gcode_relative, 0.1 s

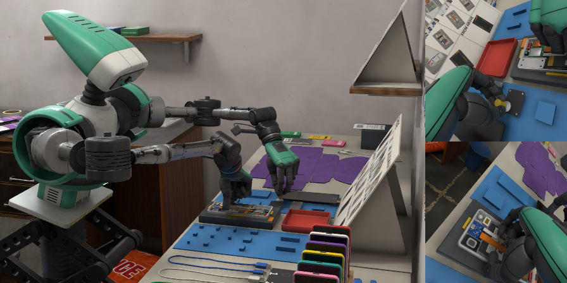R 495 -10 28, 0 -5 -100, 0 100 -5, 17, tips 17 24 107, 17 69 107, 6 43 74, -10 40 66, -21 39 60. L 605 117 47, 3 -3 -100, -70 71 -4, 4, tips 15 -36 125, 24 -55 126, 6 -56 126, -10 -43 56, -22 -42 51. Base. Camera 907 -1483 614, -29 92 -25, 96 29 -2

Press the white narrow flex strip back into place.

T1 G91 G1 X4.4 Y-1.7 Z-0.3 A0.4 B0.0 C0.0 S16.6
T2 G91 G1 X0.0 Y0.0 Z0.0 A0.0 B0.0 C0.0 S0.0
